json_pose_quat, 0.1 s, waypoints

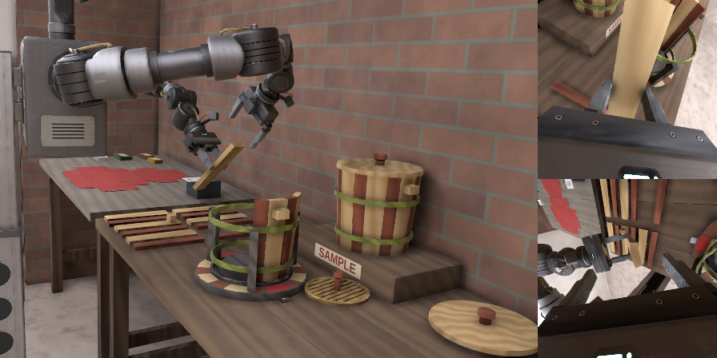R 534 -61 1151, -23 60 -77, 27 -72 -64, 110. L 490 26 1030, 28 -71 -65, -90 -42 7, 49. Base. Camera -69 -1456 1311, 44 88 -20, 90 -44 6
{"right": {"position": [0.534, -0.061, 1.151], "rotation": [0.335, -0.925, -0.169, 0.060], "gripper": 0.110}, "left": {"position": [0.490, 0.026, 1.030], "rotation": [0.252, 0.773, -0.475, 0.337], "gripper": 0.049}, "base": [0.000, 0.000, 0.000]}

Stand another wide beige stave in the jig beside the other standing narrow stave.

{"right": {"position": [0.534, -0.062, 1.151], "rotation": [0.336, -0.925, -0.170, 0.060]}, "left": {"position": [0.500, 0.029, 1.046], "rotation": [0.256, 0.735, -0.506, 0.371], "gripper": 0.039}, "base": [0.000, 0.000, 0.001]}
